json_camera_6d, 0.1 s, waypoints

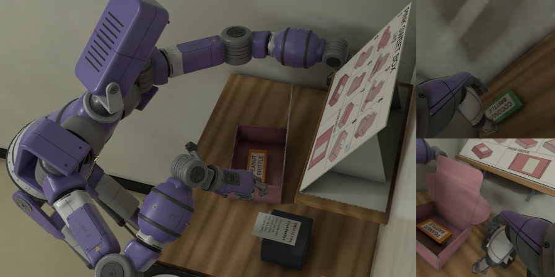R 90 139 1676, 16 46 87, 99 -12 -12, 78, tips 15 0 125, 23 94 126, 6 94 126, -10 40 66. L 476 -107 1981, 7 55 83, -96 -18 20, 71, tips 15 -4 125, 24 -90 126, 6 -90 126, -10 -40 66. Base. Camera 2304, -4 -68 -73
{"right": {"position": [0.090, 0.139, 1.676], "rotation": [-0.051, -0.880, 0.473, 0.985, -0.122, -0.121], "gripper": 0.078, "thumb": [0.015, 0.000, 0.125], "index": [0.023, 0.094, 0.126], "middle": [0.006, 0.094, 0.126], "ring": [-0.010, 0.040, 0.066]}, "left": {"position": [0.476, -0.107, 1.981], "rotation": [-0.260, 0.814, -0.518, -0.963, -0.178, 0.204], "gripper": 0.071, "thumb": [0.015, -0.004, 0.125], "index": [0.024, -0.090, 0.126], "middle": [0.006, -0.090, 0.126], "ring": [-0.010, -0.040, 0.066]}, "base": [0.000, 0.000, 0.000]}

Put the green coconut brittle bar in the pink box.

{"right": {"position": [0.089, 0.139, 1.675], "rotation": [-0.046, -0.880, 0.472, 0.985, -0.119, -0.126], "gripper": 0.080, "thumb": [0.015, 0.001, 0.125], "index": [0.023, 0.094, 0.126], "middle": [0.006, 0.094, 0.126], "ring": [-0.010, 0.040, 0.065]}, "left": {"position": [0.481, -0.092, 1.997], "rotation": [-0.258, 0.817, -0.516, -0.963, -0.170, 0.211], "gripper": 0.071, "thumb": [0.015, -0.004, 0.125], "index": [0.024, -0.090, 0.126], "middle": [0.006, -0.091, 0.126], "ring": [-0.010, -0.040, 0.066]}, "base": [0.000, 0.000, 0.000]}
